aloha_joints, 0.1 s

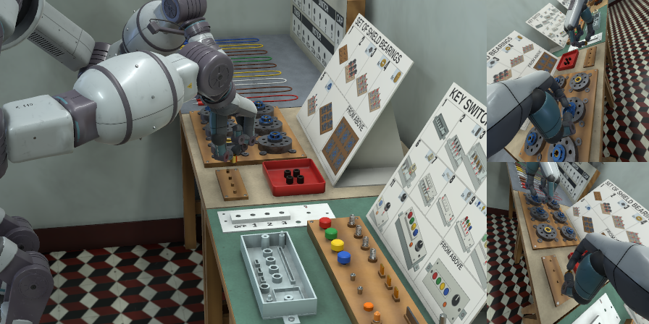R joints -16 67 44 126 83 -59 -14, 498 -475 57, 0 0 -100, 86 51 0, 1, tips 24 42 133, 27 72 135, 9 56 79. L joints 74 13 -52 116 48 -89 4, 570 -177 63, 1 0 -100, -36 93 0, 6, tips 24 -38 134, 27 -73 136, 9 -55 83. Torso joints 388. Base. Camera -85 -1876 707, 36 84 -40, 92 -40 -1
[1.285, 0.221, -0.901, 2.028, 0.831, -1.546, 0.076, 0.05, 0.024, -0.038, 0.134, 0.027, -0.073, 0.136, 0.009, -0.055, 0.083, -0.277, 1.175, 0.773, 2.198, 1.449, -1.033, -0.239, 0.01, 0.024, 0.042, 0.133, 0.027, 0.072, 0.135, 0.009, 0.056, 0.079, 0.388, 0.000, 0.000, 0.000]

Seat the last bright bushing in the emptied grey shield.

[1.287, 0.221, -0.900, 2.029, 0.832, -1.547, 0.076, 0.00, 0.025, -0.042, 0.132, 0.027, -0.070, 0.134, 0.009, -0.055, 0.082, -0.264, 1.288, 0.693, 2.253, 1.378, -0.952, -0.063, 0.00, 0.025, 0.048, 0.130, 0.028, 0.066, 0.132, 0.009, 0.055, 0.079, 0.387, 0.000, 0.000, 0.000]
